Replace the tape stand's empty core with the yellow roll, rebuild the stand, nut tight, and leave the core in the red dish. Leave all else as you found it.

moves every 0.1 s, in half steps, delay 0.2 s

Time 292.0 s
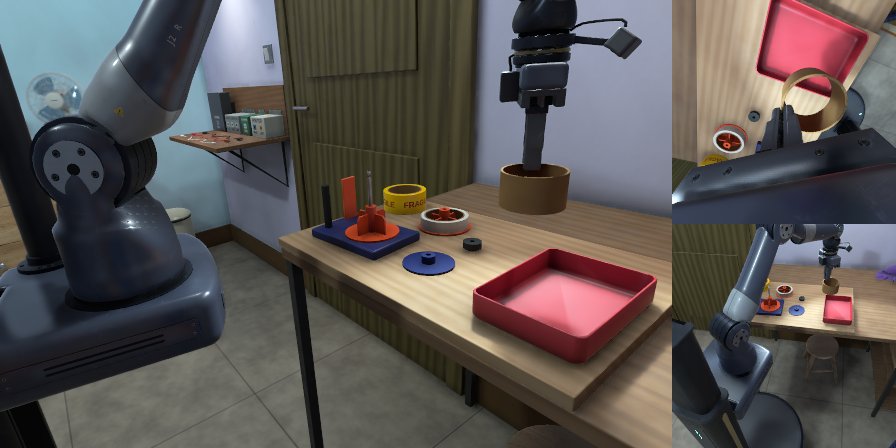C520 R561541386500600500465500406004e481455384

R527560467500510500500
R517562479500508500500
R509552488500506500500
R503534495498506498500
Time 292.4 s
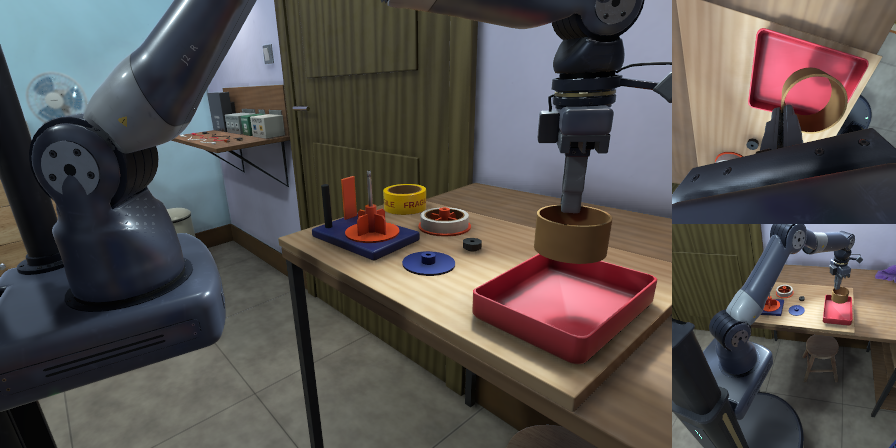C520 R567552378499600500459500409004e487462381

R498516500
R496504501500500500500
R498498500
hold
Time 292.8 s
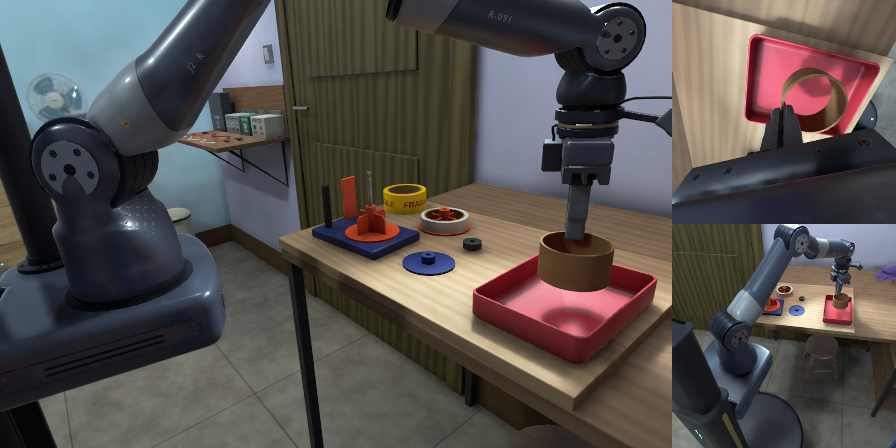C520 R568559377500600500457500410004e490466380

hold
R498506500
R498520500
R498540500
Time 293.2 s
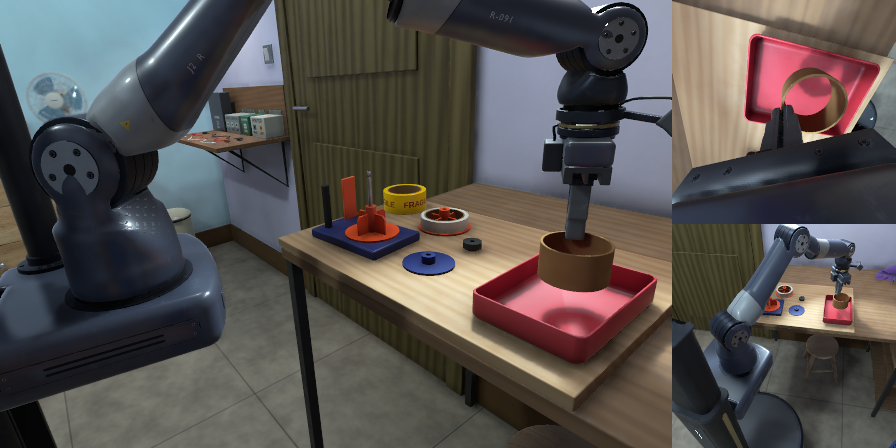C520 R568559377500600500457500410004e491466380

R498552500
R498544500
R498526500
R498512500
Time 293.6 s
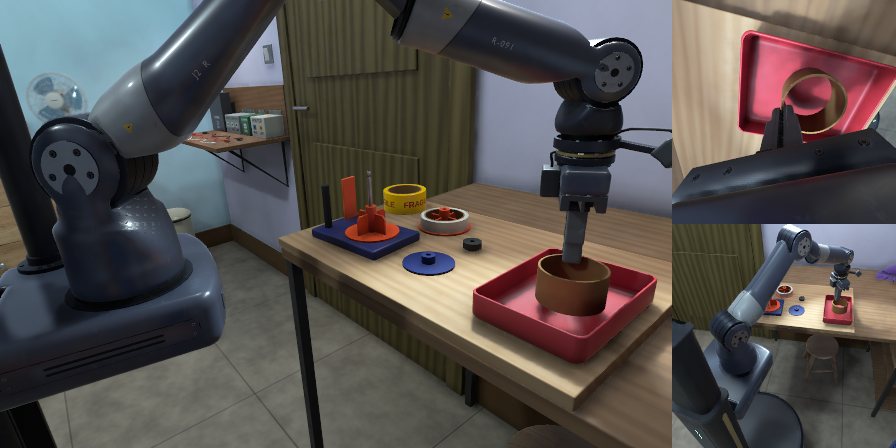C520 R568569377500600500457500410004e493469380

hold
hold
R498502500500500500511
hold
hold
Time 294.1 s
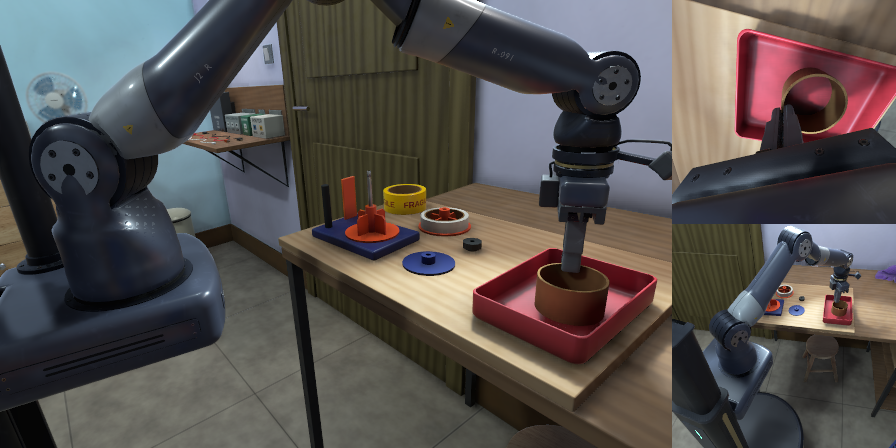C520 R568571377500600500457500410004e494471380

hold
R498488500
R498470500
R493460513500500498540
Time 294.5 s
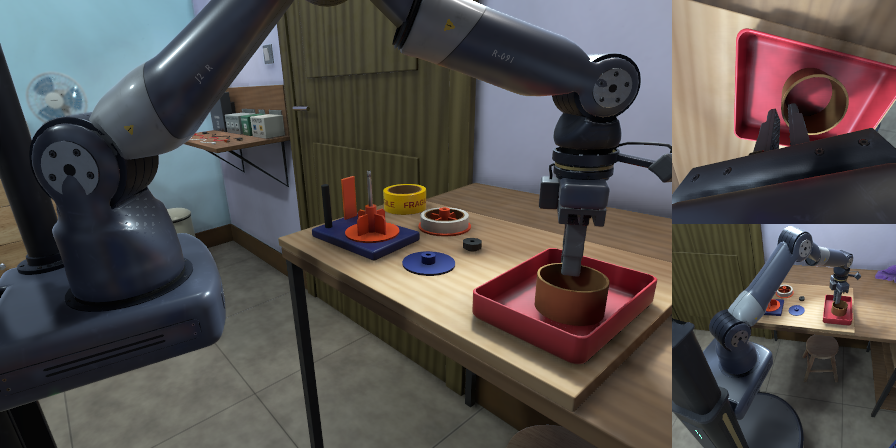C520 R568571377500600500457500410015e494471380

R484462537500500500540
R476470564500500500540
R470478586500500500540
R465484597500500500540
